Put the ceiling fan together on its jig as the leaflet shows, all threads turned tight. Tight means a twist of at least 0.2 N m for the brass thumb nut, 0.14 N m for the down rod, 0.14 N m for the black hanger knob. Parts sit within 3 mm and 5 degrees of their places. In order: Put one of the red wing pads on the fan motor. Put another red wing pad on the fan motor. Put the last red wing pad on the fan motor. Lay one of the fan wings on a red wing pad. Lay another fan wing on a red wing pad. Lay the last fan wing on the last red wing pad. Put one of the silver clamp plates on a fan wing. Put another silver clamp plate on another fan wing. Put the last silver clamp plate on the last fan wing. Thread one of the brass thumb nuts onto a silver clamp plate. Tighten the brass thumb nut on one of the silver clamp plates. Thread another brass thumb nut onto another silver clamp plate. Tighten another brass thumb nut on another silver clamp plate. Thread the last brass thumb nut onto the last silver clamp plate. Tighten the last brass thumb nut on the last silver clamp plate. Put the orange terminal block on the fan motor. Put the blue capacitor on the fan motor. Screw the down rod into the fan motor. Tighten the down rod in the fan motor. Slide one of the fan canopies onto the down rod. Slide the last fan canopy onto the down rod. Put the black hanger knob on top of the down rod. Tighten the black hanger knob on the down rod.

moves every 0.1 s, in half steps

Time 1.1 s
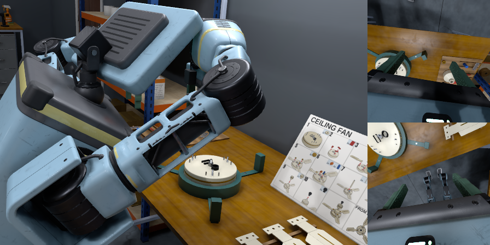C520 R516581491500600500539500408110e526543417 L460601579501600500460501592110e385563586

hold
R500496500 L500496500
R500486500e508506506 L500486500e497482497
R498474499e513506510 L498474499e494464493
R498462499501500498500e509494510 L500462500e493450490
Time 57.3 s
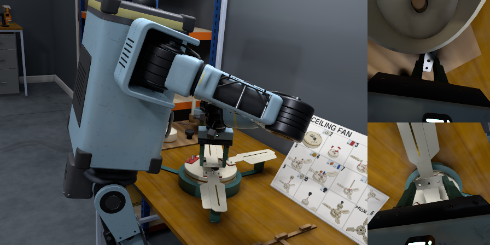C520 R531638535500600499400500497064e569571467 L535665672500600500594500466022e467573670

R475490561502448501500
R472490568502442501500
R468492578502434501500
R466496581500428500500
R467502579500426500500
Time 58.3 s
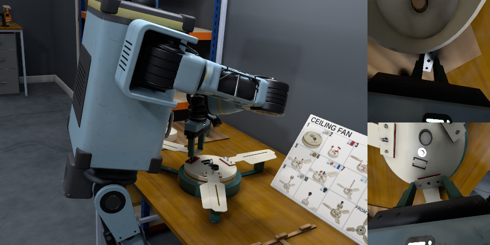C520 R519642564500600500451500413064e565569505 L535665672500600500594500466022e467573670

hold
hold
R491504505
R485510509499502502500
R489514506
R497518503
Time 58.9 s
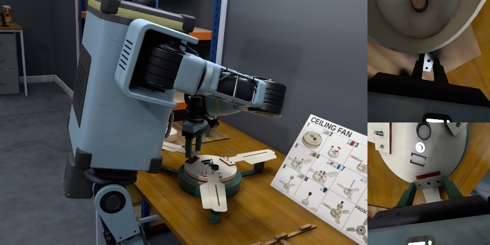C520 R517644565500600499451499413064e563570507 L535665672500600500594500466022e467573670

R500522500
R500526500
R500518500
hold
hold
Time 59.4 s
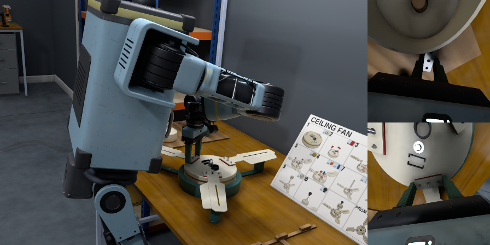C520 R517649565500600499451499413064e562573507 L535665672500600500594500466022e467573670

R500502500502500501510
hold
hold
hold
R500484500 L499490493
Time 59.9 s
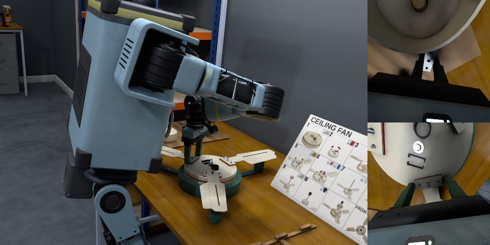C520 R517649565499600500451500413074e562573507 L535665672500600500594500466022e467573670

R500458500 L496474479
R510438487 L493466453500502500500
R526432466 L488468424500504500500
R544438445 L484470408501504503500e498488505
R554450432 L485472401499504502500e504490502
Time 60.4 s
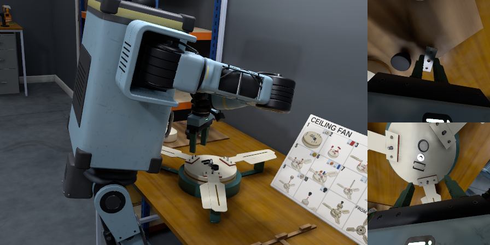C520 R522634559499600500451500413074e568564499 L532657657500600501593500464022e464570672

R559464426 L483472400500504500500e506496501
R560472424 L484472403500504500500
R559482421498498499500 L482476402497506501500
R564482421 L484472403498506499500
R564486421e495468395 L484472403500504500500
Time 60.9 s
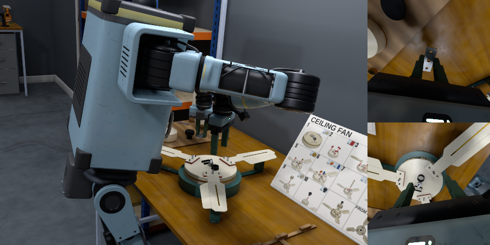C520 R539627538500600500451500413074e573555471 L528650630500600500592500460022e468570671

R562490420e487470396 L482472402499504502500
R564490421 L482474402499504502500
R562492420 L482476402500504500500
R565490419 L484474403500506500500
R565492419 L484476403
